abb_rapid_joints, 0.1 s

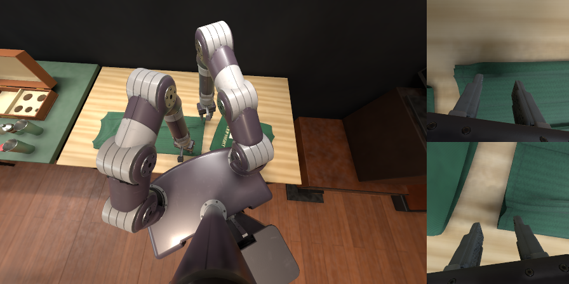R joints 0 54 1 117 24 8 -16, 418 -175 82, 2 6 -100, 13 99 6, 48. L joints -43 44 18 122 43 -5 -41, 277 8 70, 4 5 -100, 65 75 6, 46. Torso joints 787. Base. Camera -8 -25 836, 32 -15 -94, -42 -91 0
T_ROB_R: MoveAbsJ [-0.3,53.5,0.9,116.9,24.3,8.0,-16.3], vmax, fine, tool0;
T_ROB_R: g_MoveTo 47.7;
T_ROB_L: MoveAbsJ [-42.7,44.3,18.3,121.7,42.7,-5.5,-40.7], vmax, fine, tool0;
T_ROB_L: g_MoveTo 45.7;
Set_torso [786.6];
Set_base [0.0,0.0,0.0];

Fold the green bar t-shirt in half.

T_ROB_R: MoveAbsJ [-1.7,55.9,0.0,115.3,24.7,7.7,-8.1], vmax, fine, tool0;
T_ROB_R: g_MoveTo 46.2;
T_ROB_L: MoveAbsJ [-45.9,47.7,14.8,121.4,47.8,-5.1,-39.3], vmax, fine, tool0;
Set_base [0.1,0.2,0.0];
